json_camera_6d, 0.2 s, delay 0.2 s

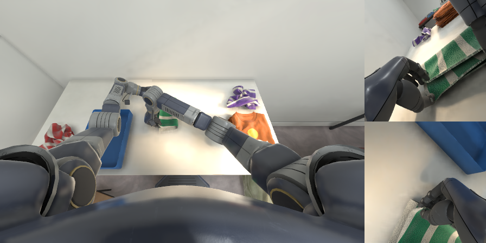R -135 18 707, 42 40 81, -91 24 35, 0, tips 11 42 124, 22 54 127, 4 60 128, -12 79 122, -27 83 109. L -152 -128 794, 40 41 82, -91 24 33, 28, tips 16 -26 124, 21 -69 125, 4 -69 126, -13 -70 122, -28 -71 109. Base. Head 0 62. Camera 667, 0 -47 -88
{"right": {"position": [-0.135, 0.018, 0.707], "rotation": [0.051, 0.885, -0.462, -0.905, 0.236, 0.354], "gripper": 0.000, "thumb": [0.011, 0.042, 0.124], "index": [0.022, 0.054, 0.127], "middle": [0.004, 0.060, 0.128], "ring": [-0.012, 0.079, 0.122], "little": [-0.027, 0.083, 0.109]}, "left": {"position": [-0.152, -0.128, 0.794], "rotation": [0.059, 0.882, -0.467, -0.915, 0.235, 0.329], "gripper": 0.028, "thumb": [0.016, -0.026, 0.124], "index": [0.021, -0.069, 0.125], "middle": [0.004, -0.069, 0.126], "ring": [-0.013, -0.070, 0.122], "little": [-0.028, -0.071, 0.109]}, "base": [0.000, 0.000, 0.000], "head": [-0.001, 1.081]}

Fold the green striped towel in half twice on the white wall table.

{"right": {"position": [-0.134, 0.019, 0.707], "rotation": [0.050, 0.884, -0.464, -0.905, 0.237, 0.353], "gripper": 0.000, "thumb": [0.017, 0.059, 0.117], "index": [0.020, 0.040, 0.121], "middle": [0.004, 0.054, 0.126], "ring": [-0.012, 0.078, 0.122], "little": [-0.027, 0.083, 0.109]}, "left": {"position": [-0.153, -0.131, 0.790], "rotation": [0.063, 0.882, -0.466, -0.915, 0.238, 0.327], "gripper": 0.035, "thumb": [0.013, -0.019, 0.125], "index": [0.020, -0.068, 0.125], "middle": [0.004, -0.069, 0.125], "ring": [-0.013, -0.070, 0.122], "little": [-0.028, -0.071, 0.109]}, "base": [0.000, 0.000, 0.000], "head": [-0.001, 1.081]}
